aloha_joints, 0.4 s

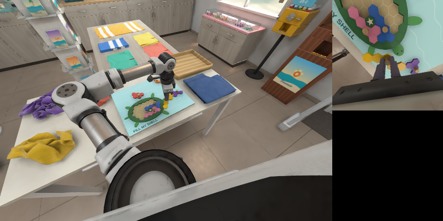R joints -38 96 89 111 84 89 22, 682 -141 88, 0 0 -100, 100 -9 0, 14. Torso joints 595. Camera 241 -19 577, 57 -16 -81, -26 -97 0
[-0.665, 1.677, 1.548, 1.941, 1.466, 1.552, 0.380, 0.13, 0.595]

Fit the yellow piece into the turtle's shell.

[-0.760, 1.692, 1.560, 1.962, 1.458, 1.532, -0.138, 0.00, 0.597]
